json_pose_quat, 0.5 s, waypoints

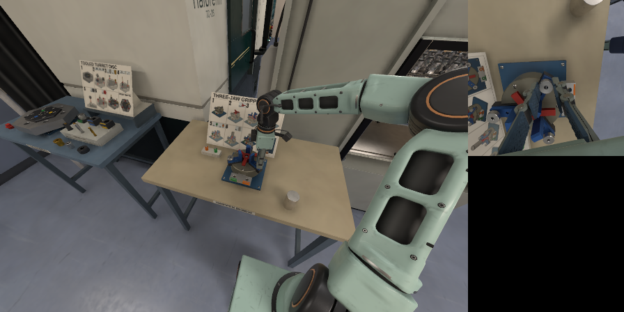R 468 186 136, 0 0 -100, -98 -21 0, 26. Base. Head 17 47. Camera -4 159 659, 66 20 -73, 30 -95 0
{"arm": {"position": [0.468, 0.186, 0.136], "rotation": [0.001, -0.778, 0.628, 0.000], "gripper": 0.026}, "base": [0.000, 0.000, 0.000], "head": [0.302, 0.814]}

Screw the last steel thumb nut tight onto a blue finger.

{"arm": {"position": [0.468, 0.186, 0.142], "rotation": [0.001, -0.844, 0.537, 0.001], "gripper": 0.041}}
